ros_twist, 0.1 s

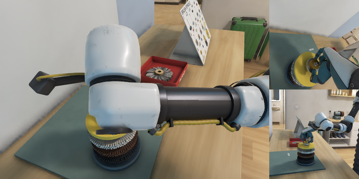R 520 -402 948, 0 0 -100, 6 -100 0, 20, tips 11 23 107, 19 70 108, 6 45 62, -10 43 56, -22 42 51. Base. Camera 513 -91 1250, -15 -77 -62, -97 24 -6

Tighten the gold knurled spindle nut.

twist: {linear: {x: -0.004, y: -0.002, z: 0.001}, angular: {x: 0.00, y: 0.00, z: -0.82}}
gripper: {position: 0.004}
thumb: {thumb_x: 0.000, thumb_y: 0.000, thumb_z: 0.000}
index: {index_x: 0.000, index_y: 0.000, index_z: 0.000}
middle: {middle_x: 0.000, middle_y: 0.000, middle_z: 0.000}
ring: {ring_x: 0.000, ring_y: 0.000, ring_z: 0.000}
little: {little_x: 0.000, little_y: 0.000, little_z: 0.000}
cmd_vel: {linear: {x: 0.000, y: 0.000}, angular: {z: 0.00}}
